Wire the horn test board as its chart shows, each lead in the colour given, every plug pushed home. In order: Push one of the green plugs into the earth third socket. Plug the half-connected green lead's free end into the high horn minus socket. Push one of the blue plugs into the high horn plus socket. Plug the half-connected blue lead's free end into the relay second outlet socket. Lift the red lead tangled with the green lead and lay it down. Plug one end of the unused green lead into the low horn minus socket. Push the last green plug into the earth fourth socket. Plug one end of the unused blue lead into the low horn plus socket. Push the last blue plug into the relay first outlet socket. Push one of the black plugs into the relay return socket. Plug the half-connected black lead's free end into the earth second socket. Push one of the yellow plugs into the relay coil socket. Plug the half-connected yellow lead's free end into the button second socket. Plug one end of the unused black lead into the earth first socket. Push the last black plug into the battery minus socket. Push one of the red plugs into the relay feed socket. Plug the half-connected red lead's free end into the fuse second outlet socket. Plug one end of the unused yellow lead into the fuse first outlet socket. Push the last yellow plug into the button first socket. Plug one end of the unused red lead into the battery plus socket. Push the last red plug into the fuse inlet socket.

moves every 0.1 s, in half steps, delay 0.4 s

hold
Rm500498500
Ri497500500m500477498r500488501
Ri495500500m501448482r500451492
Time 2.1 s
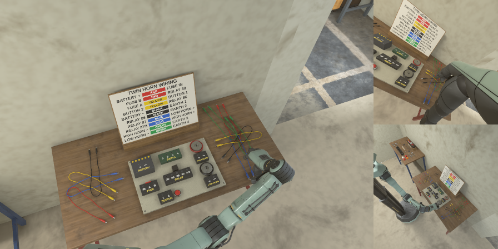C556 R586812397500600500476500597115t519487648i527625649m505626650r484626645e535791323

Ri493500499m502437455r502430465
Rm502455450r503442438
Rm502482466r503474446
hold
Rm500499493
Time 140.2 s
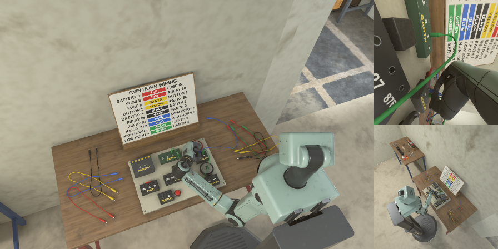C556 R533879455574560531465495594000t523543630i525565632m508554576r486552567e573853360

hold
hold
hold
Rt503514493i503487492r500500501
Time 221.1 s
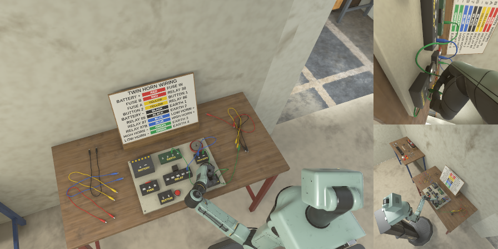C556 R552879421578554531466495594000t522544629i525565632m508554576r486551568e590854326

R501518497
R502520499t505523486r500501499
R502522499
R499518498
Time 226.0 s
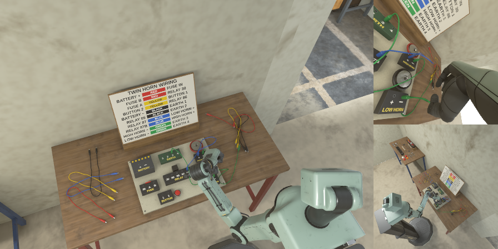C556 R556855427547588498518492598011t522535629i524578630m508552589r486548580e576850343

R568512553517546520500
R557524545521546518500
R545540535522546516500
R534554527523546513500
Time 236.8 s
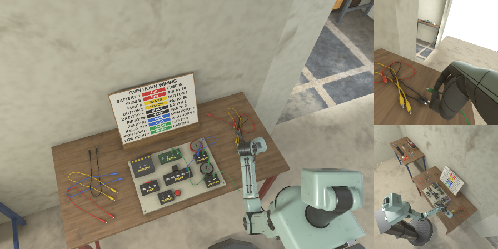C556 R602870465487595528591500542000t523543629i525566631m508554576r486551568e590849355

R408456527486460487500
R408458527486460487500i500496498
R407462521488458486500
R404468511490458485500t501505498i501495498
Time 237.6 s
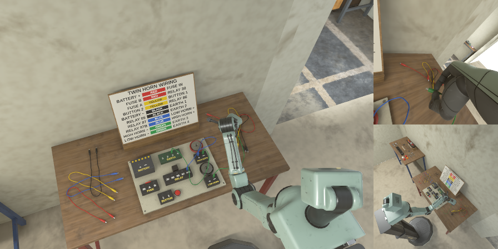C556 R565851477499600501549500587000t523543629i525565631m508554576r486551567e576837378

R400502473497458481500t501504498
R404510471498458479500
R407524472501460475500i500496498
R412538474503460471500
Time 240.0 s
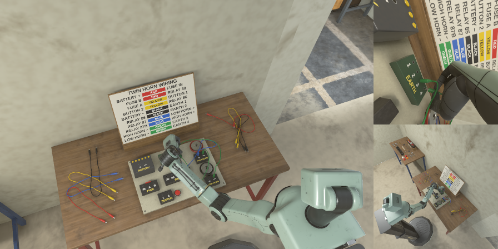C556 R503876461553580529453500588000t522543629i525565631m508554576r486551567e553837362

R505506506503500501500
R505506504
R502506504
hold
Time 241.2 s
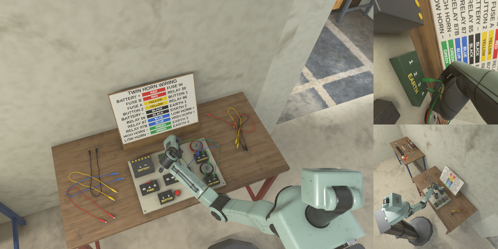C556 R504879463558574534453497588000t522543629i525565631m508554576r486551567e552837361

R489504492506502486500t502509496i502491495
R490504494505500488500t502510495i502490494
R494504497503500494500i502489494
R496504497501500497500
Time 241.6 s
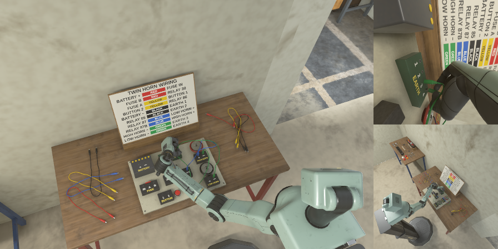C556 R502878462565566538452496588000t521543629i525565632m508554576r486551567e548836361

hold
hold
hold
hold
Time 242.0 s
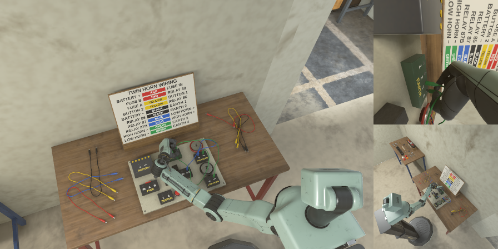C556 R501878461569561540452496588000t521543629i525566632m508554576r486551567e546834361

hold
hold
R502502499t503513494i503487492
Rt504520489i505480487m500500501r500500501
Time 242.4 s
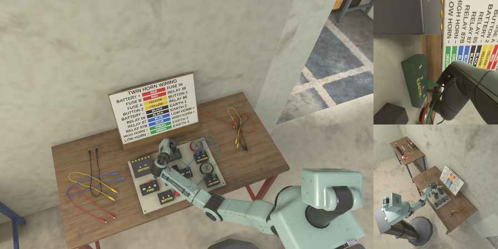C556 R501878461569561540452496588000t521543629i525566632m508554576r486551567e546834361

R501502497t504524486i505477483
R502502495
R502502495501500497500t504524485i505476482m500500499r500500499
R501504497503500494500
R501506502504502491500
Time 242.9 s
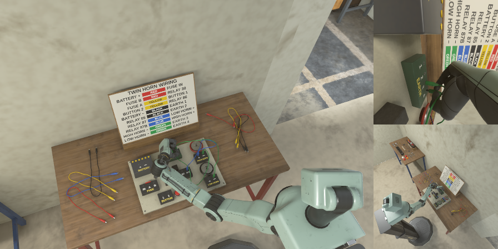C556 R501878461569561540452496588000t521543629i525566632m508554576r486551568e546834360

R500506504503502492500
R502506504
R504506503
R504508500499500503500
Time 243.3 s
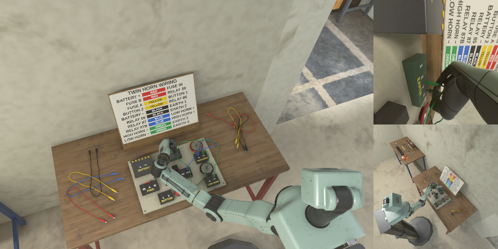C556 R501878461571558541452496588000t521544629i525566632m508554576r486551567e545834360

R503508496497500506500
R502508499495500507500
R500510500495500507500
hold
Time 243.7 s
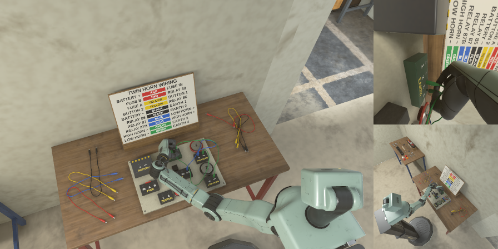C556 R501878461572556541453496588000t521544629i525566632m508554575r486551567e545833361

hold
R502510499
hold
hold
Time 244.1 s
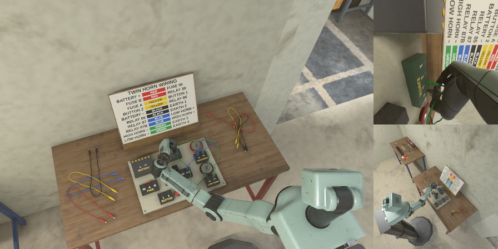C556 R501878461569560540453496588000t521544629i525566632m508554575r486551567e546834361

R503510496
R503510494
R501510497
R499510503
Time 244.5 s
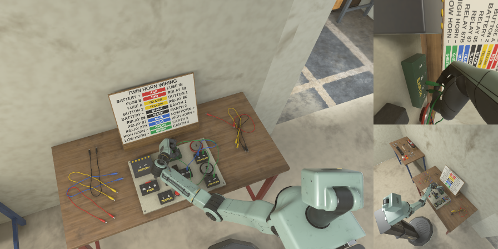C556 R501878461569561540453496588000t521544629i525566632m508554575r486551567e546834361

R502510499
R503510494
R501510497
R499510503
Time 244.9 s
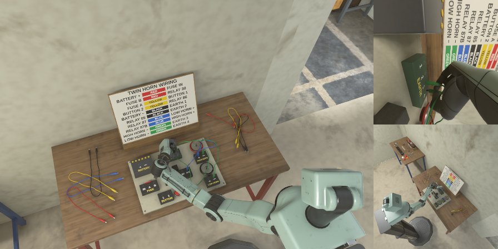C556 R501878461569560540453496588000t521544629i525566632m508554575r486551567e546834361

R500510500
R501510497
hold
hold
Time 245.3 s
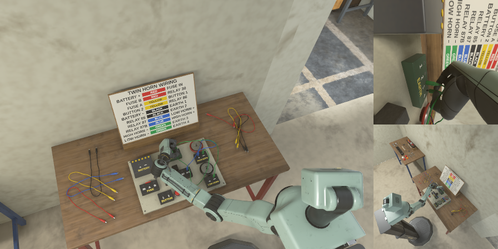C556 R501878461569560540453496588000t521544629i525566632m508554575r486551567e546834361

R501512497
R501516497
R502520495
R504520495
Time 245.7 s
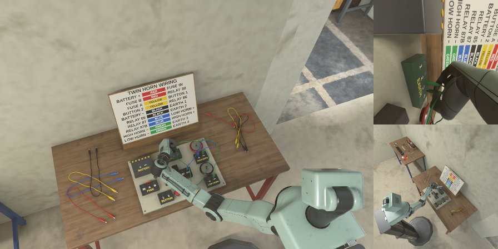C556 R501878461569560540453496588000t521544629i525566632m508554575r486551567e546834361

R507522496
R505524497
R504526498
R503526496
R502526495
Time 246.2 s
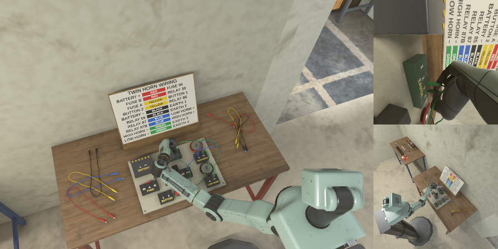C556 R501879461569561540453495588000t519544628i525566632m508554575r486551567e546834361

R503524494
hold
hold
hold
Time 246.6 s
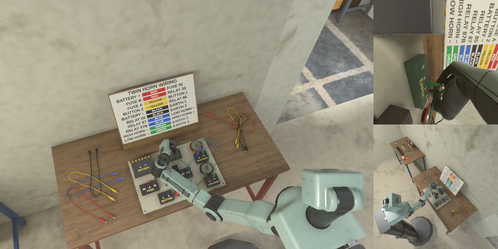C556 R501880461569561540453495588000t519544628i525566633m508554575r486551567e546834361

R508522494
R508524494
R507524492
R505524493
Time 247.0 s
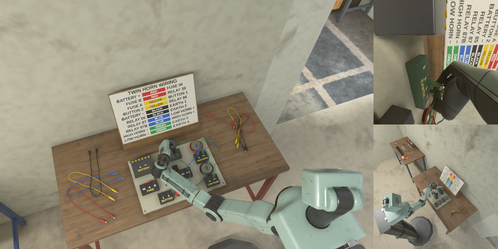C556 R501880461568561540453495588000t518545628i525567633m508554575r486551567e546834361

R504524495
R505524497
R507524496
R509524495
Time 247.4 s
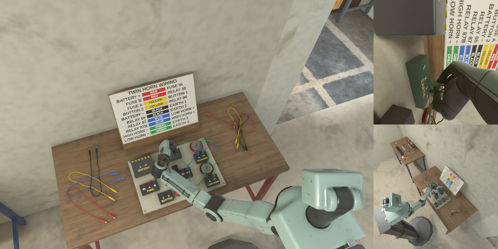C556 R501880461568561540453495588000t518545628i525567633m508554575r486551567e546834360

R510524493496500497500
hold
R508524494
R506524495
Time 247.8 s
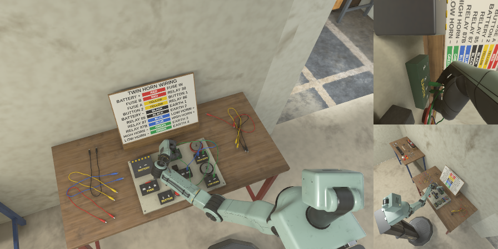C556 R501880461568561541453495588000t518545628i525567633m508554575r486551567e546834360

hold
hold
Rt507519489i505477484r500501500
R506522495t506515492i504481488m500501500r500501499
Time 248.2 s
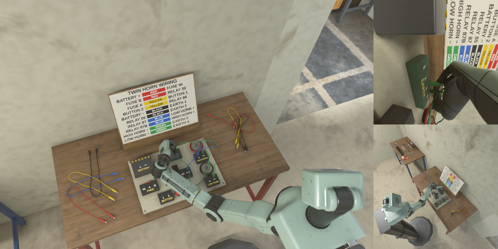C556 R501880461568561541453495588000t518545628i525567633m508554575r486551567e546834360

R505514497t505511495i503485491m500501499
R502508499t504507497i502489494
R502506499t504505498i502491495m500500501
R502506499t504504499i502492496r500500501
R502500499t503503499i501493496m500499503r500499502
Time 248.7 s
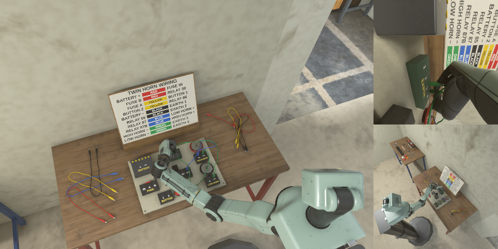C556 R501880461568561540452495588000t519545628i524567633m508554574r486552567e546834360

R502494499i501494497m500499504r500498503
R502488499t502503499m500499505r500498504
R502484499t501503499i501495497m500499505r500499504
R502486499t501503499m500499505r500499504
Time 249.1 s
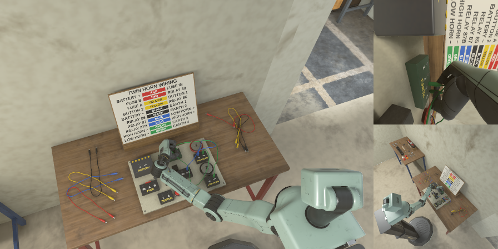C556 R500880461569561540453496588000t520544629i525567633m508555574r486552567e546834360

Rt500503499m500500504r500499503
Rm500500503r500499503
Rt500503498m500500503
Ri501496498r500500502
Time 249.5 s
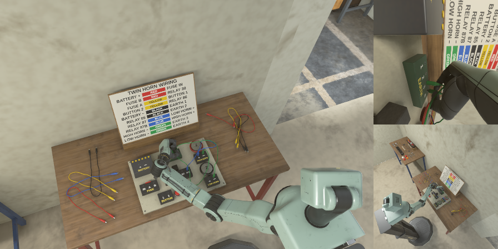C556 R501877461569561540453497588000t522543630i525566633m508553580r486550572e546835360

Rm500500502
Rr500500501
Rm500500501r500500501
Rt501507497i501493496
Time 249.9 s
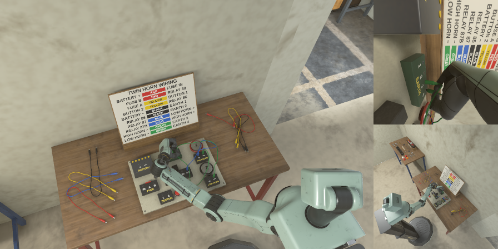C556 R501877461569561540453497588000t522542630i525566632m508552585r487549575e546835360

R500502500t501511495i502489494m500500497r500500497
R498504501496500497500t502513493i503487492m500500496
R498508501494500497500m500500496r500500497
R502510499m500500496r500501497
R505514497497500499500t502516492i503485491m500500496r500501497
R506516499t503518490i504483489m500500496r500501497
R506516499t503520489i504480487m500501497r500501497
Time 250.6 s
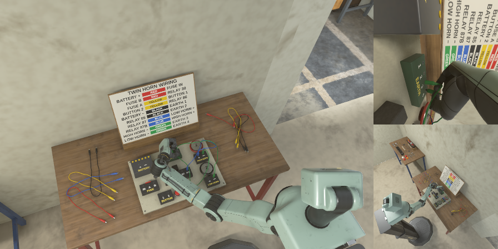C556 R501877461570560539453498588000t522542630i525566632m508552583r487549574e545834361

R504518500t505522488i505478485m500501498
R502520499t505524486i505476483m500501498r500501498
R503520496t506525485i506475482
R503518494t506524485
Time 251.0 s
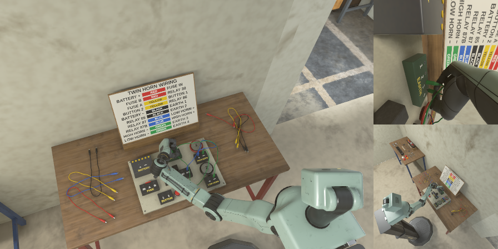C556 R501878461570561538453499588000t520543629i524566632m508552578r486550570e545834361

R504516495
hold
R507514496
hold
